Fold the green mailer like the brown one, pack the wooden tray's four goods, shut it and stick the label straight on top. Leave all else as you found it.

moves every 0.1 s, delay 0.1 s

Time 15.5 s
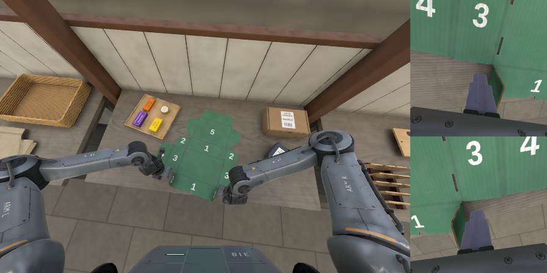C569 R525693245490599503595511471000e594595277 L449693269510599496594489469000e377589256 E500569

R529508545497497494500 L502508554501503507500
R529508545497497493500e507484502 L503508553501503507500
R529507545498497493500e502484504 L502507554502503507500
R529507546498497494500 L502507554502502507500
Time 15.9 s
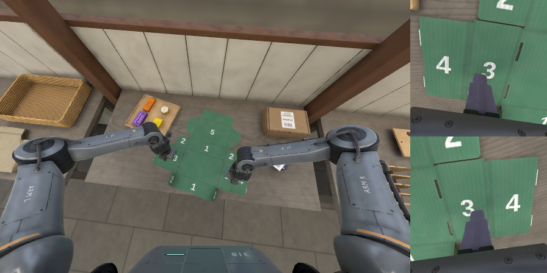C569 R539696268501600498597499476000e600587277 L449696296499600498593501464000e391590268 E500569

R530508545497498494500 L502508552502502507500
R529508545497498493500 L503508553503503507500
R526506542498497494500 L502507550502503507500
R516504526499498496500 L501503531
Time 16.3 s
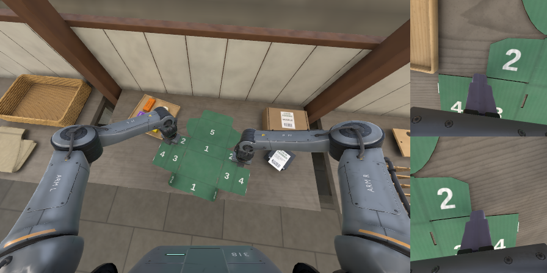C569 R551700285510599494597489479000e599583278 L450700317490599501592510461000e409591278 E500569

R506502508 L500501510501500501500
hold
hold
hold
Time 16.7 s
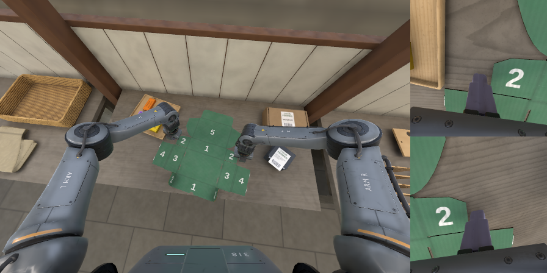C569 R555701292513599493597486481000e598583279 L450701325486599502591514460000e417591280 E500569

hold
hold
R500500499
hold
hold
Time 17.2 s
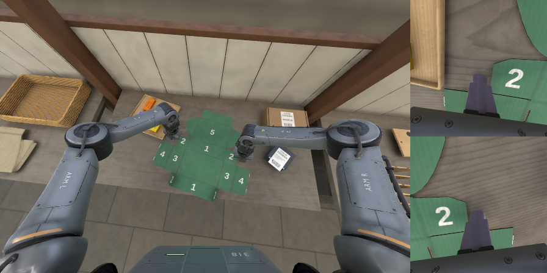C569 R555701292513599493597486481000e598583279 L450701325486599502591514460000e417591280 E500569

hold
R499511501 L501511502
R497520502500501500500 L503520503500501500500
R493515502 L508516499
R490504504502500500500 L509504498502500500500
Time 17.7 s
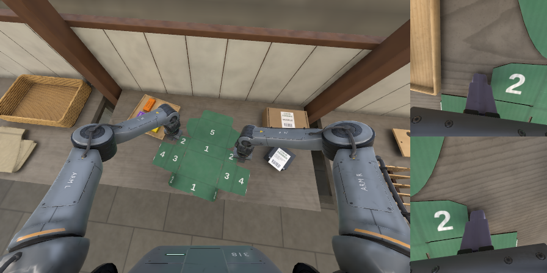C569 R555705292513599493597486480000e596586279 L451705326486599502591513460000e420594280 E500569

R489500504508500498500 L510500498508500498500
R491496503514500495500e490498505 L507496498514501497500
R494493501517500493500 L503493498518500496500
R494492502518500493500 L506492498518500495500
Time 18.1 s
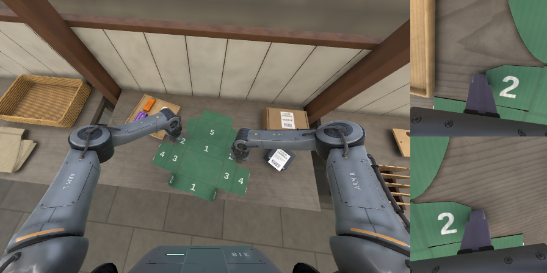C569 R553705293519598503596482478000e592586280 L453705325486598514591518462000e415594279 E500569

R494492501518501496500 L507492497517499492500
R493492502518502500500e501509497 L508492497515498488500
R491491501515505505500e512510492 L509491495509496487500
R489489500510507509500e517504492 L511489493503494487500
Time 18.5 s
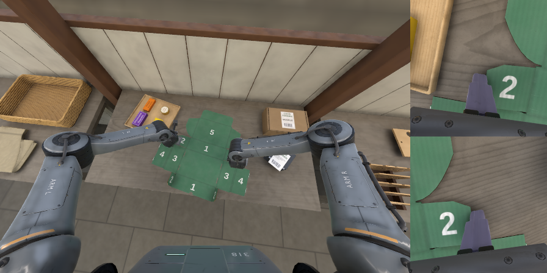C569 R552702293527593525594480472000e589588281 L453702325493593536593520468000e400593273 E500569

R488486503504506512500e521492494 L514486494496495487500
R485484504499503515500 L517485493491498487500
R480482507495498516500 L522484493487502490500
R476484508492495516500 L525486492484505493500
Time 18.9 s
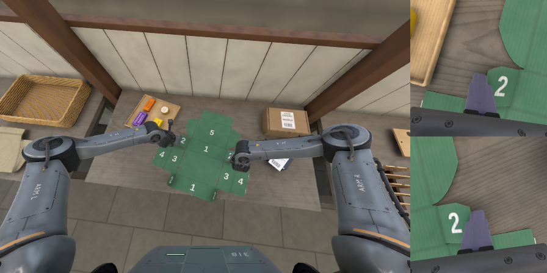C569 R549696293515593532593498462000e599586277 L456696324507593535597502476000e394591270 E500569

R476490509492495513500 L525492492485505495500e518493514
R483496507493495508500 L519498493489504498500
R484498506494495507500 L515498495491504499500
R484499505493496507500 L516498496491504499500
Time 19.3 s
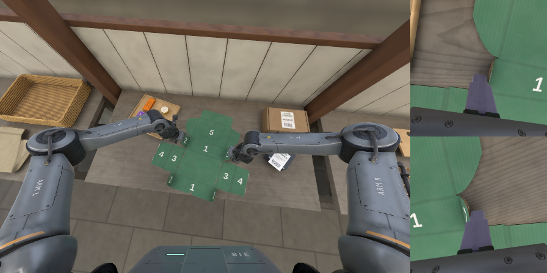C569 R540692297497598521594510468000e604581276 L465692321515598515595490471000e400588275 E500569

R480503506490498506500 L520502494489502501500
R475507509488499505500 L524507492488501503500
R477511508492500502500 L524512492492500503500
R480514506 L520515493497500501500
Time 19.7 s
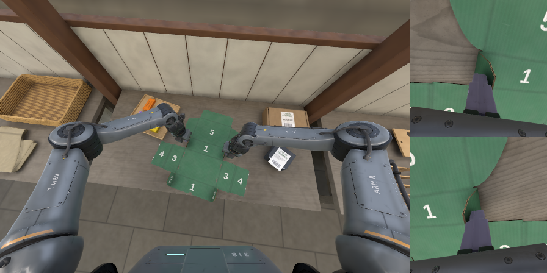C569 R531693300487599506594514470000e600583278 L474693318514599498594486469000e412589280 E500569

R485518503 L514518494
R490521503 L509521496
R496520502e489509501 L505520498
R500515500 L501516500
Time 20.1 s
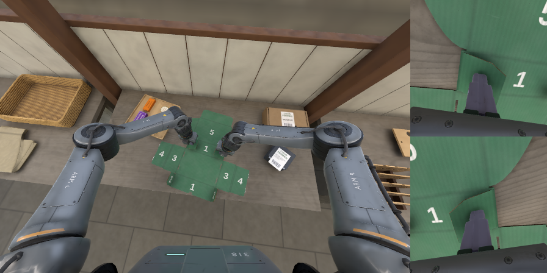C569 R525700302487599504594514470000e591588280 L481700316513599496594486469000e421594281 E500569

R501508500 L499508501
hold
hold
R507477497 L495478502
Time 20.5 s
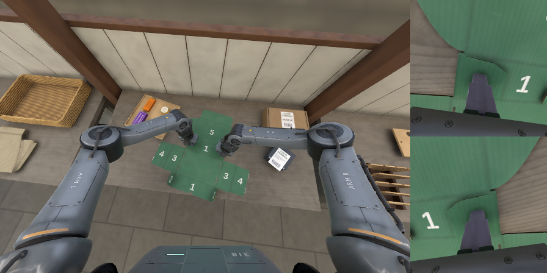C569 R524704302487599504594514470000e589590280 L481704316513599495594486469000e423596280 E500569

R515452495499500500510 L491453503
R521446497496500501508 L490442501
R523457494491499502523 L490447490499499501510
R516477496484497504500 L495466469498499503507
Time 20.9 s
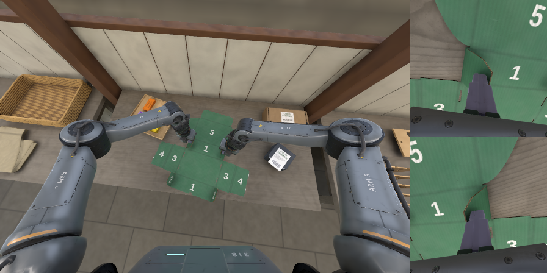C569 R530688300486599502594514469000e599580279 L478688316513599496594486469000e414587281 E500569

R507493501478497506530e491494506 L502484450498499504509
R502500503475497506500e475502512 L505496440498499504500e491501496
R502500504476497506500 L506498441498498504500e498501499
R501499503485498504500 L506499441498498504504e505496503
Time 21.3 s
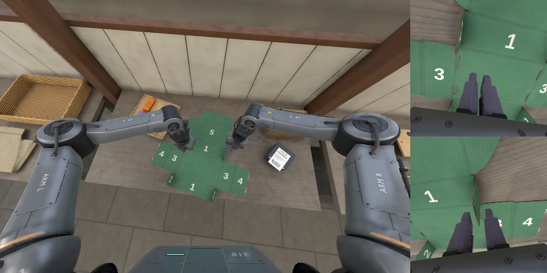C569 R534683300480595477594512469022e597577281 L478678300509599494595490471010e407584280 E500569

R500499501 L506500440498499504508e511494506
L506500440498499504500e517496507
L506500440497498504504e523495509
L506499441497498504500e531497509
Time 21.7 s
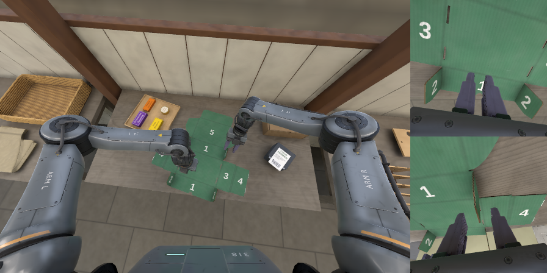C569 R535683301477588459595511469040e591578283 L481678271503600492596495474016e411582282 E500569

L506500441498499504504e537499509
L507501440498499504500e544502508
L508504443498498504500e550506505
L514520457498498503500e546519498
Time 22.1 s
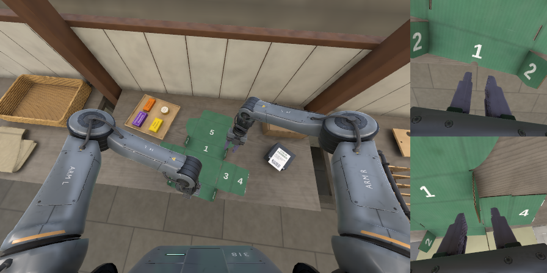C569 R535683301477589459595511470040e591579283 L484678245497599489597501476024e427582286 E500569

L520537474498499502500e537531491
L523548487
L523548495500500500500
L514530499
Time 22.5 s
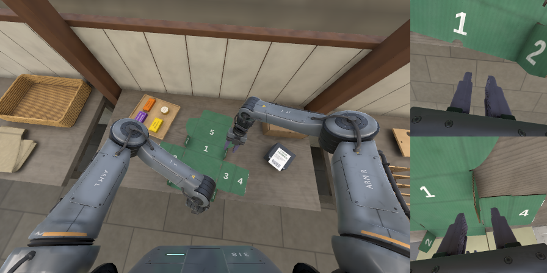C569 R535683301477589460595510470040e591578283 L492692231493599487597504478024e444593283 E500569

L504510500
L499501501
hold
hold
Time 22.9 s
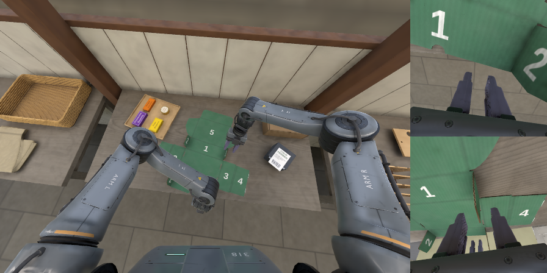C569 R535683301477589460595511470040e591578283 L495700231493599487597504478024e447599280 E500569

hold
hold
L500499501
hold
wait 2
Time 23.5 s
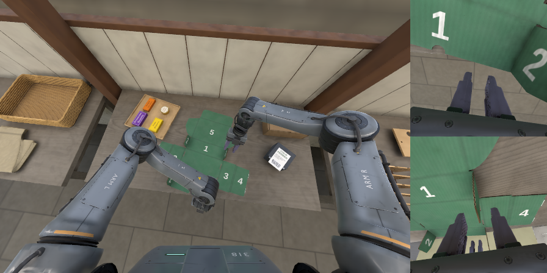C569 R535683301477589460595511470040e592578283 L495700231494599487597503478024e447598280 E500569

R499515498495499506500
R498529497489499511490
R498532496487498509500 L500500499
R498527500488498506471
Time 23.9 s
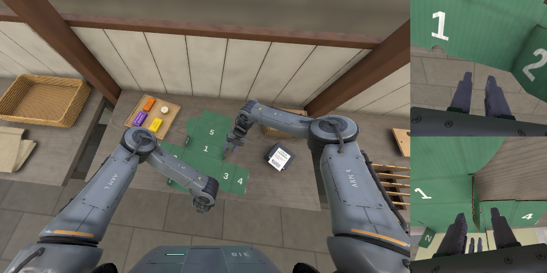C569 R534691300469581450594516469040e587584283 L495700231494599487597503478024e447598280 E500569

R498519501492499503500
R498511502496499502500
R500505502
hold
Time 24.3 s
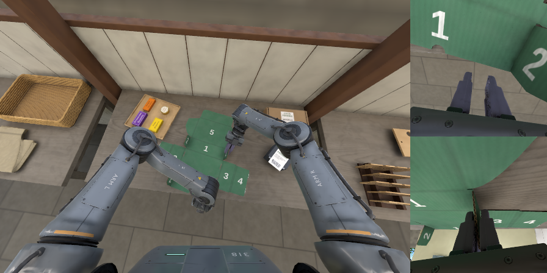C569 R533698300467573441593518469011e568594283 L495700231494599487597503478024e447598280 E500569

hold
R501500500500500500489
hold
hold
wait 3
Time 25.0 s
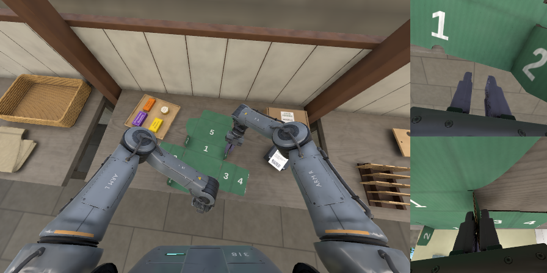C569 R533698300467573441593518469011e567594283 L495700231494599487597503478024e447598280 E500569

hold
hold
L500502500
R500502500 L499511500
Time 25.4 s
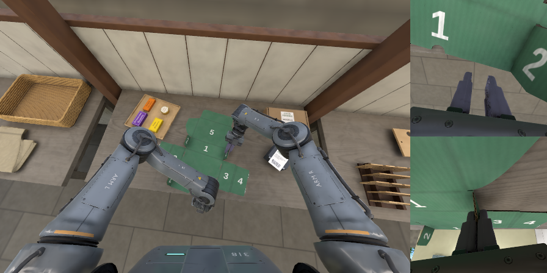C569 R534698300467573441593518469007e567594283 L495700231494599487597503478024e447598280 E500569

R500504500 L498519500500501500500
L500515504
L503504510499500499500
R500504500500500499500 L502496508497500495500
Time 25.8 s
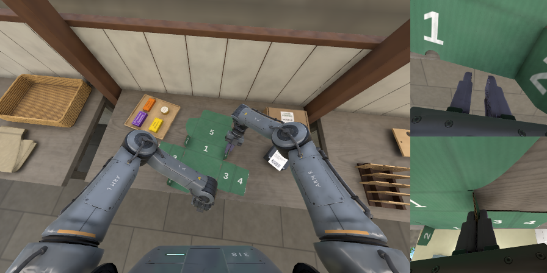C569 R533698300466573441593518469007e567595283 L495706231493599487597503477024e447601279 E500569

L501493505495500490500
L501491504493500489500
L502491505493500489500
L502491506497501487500
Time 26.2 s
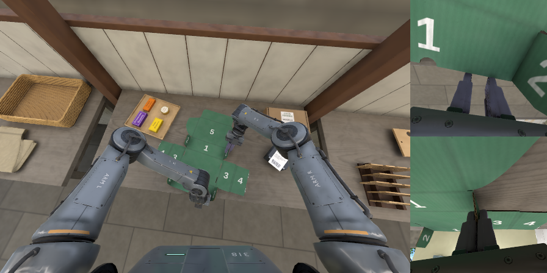C569 R534698301467573441593517469007e567594283 L496704233504598479597491477024e437599280 E500569

L502492508502502487500
L501491509506504489500
L501489511509506492500
L502486514513504496500e499487505
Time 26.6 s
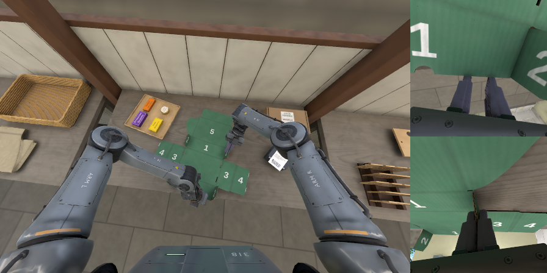C569 R534698301466573441593518469007e566595283 L496700234520595478593474472024e424597280 E500569

L505484517515502497500e505487506
L509485518512498492500e485495499
L512487518508494487500e461508487
L509492515505495490500e467509487
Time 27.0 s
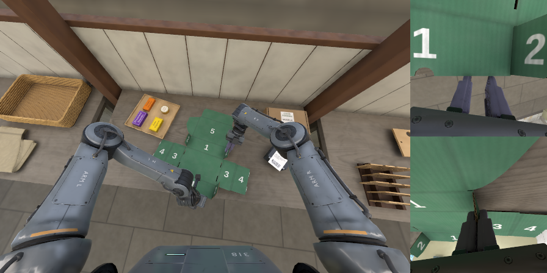C569 R534698302467574442593517469007e566595283 L497694237526596491589472465024e421593281 E500569

hold
L504499507502499498500
hold
hold
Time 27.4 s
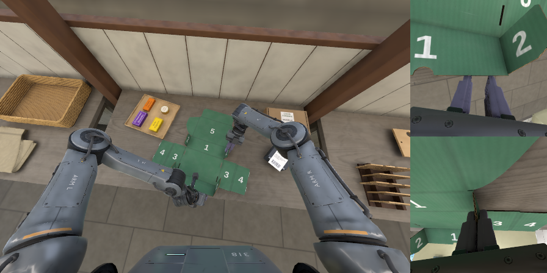C569 R534698302467574442593517469007e566594283 L498692240534594496588466467024e413596277 E500569

hold
R496503488505499500500 L504499507499499495492
R496499486511499499500 L508498512497500491485
R497495489516499498500e562494489 L510497515497501488500
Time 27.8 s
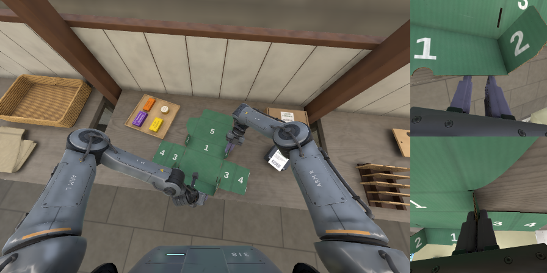C569 R534698301467576444594518470007e571594283 L499692241537593495587463468024e411595277 E500569

R497494491517499498500 L510497517496500486500
R496495493513499499500e536500486 L506499513497500489500
Re517510489 L504499508499500494500
R498499497501499501500e505516491
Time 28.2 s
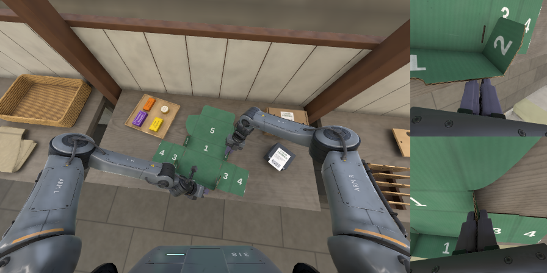C569 R534696298471588463594521475007e594591278 L503691247552585490579447469007e402595273 E500569

Re503521489
R499501498e500520490
Re498519491
Re498518491 L500500501
